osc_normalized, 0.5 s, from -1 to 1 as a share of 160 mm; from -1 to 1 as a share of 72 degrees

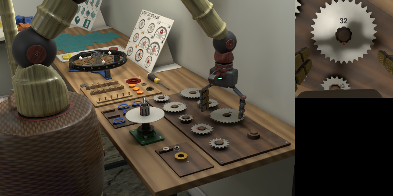R 670 15 846, -2 0 -100, 58 -81 -1, 132. Camera -1 -1190 1487, 28 88 -38, 94 -32 -6

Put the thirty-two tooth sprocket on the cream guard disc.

[0.002, 0.002, -0.039, -0.003, 0.002, 0.001, -1.00]
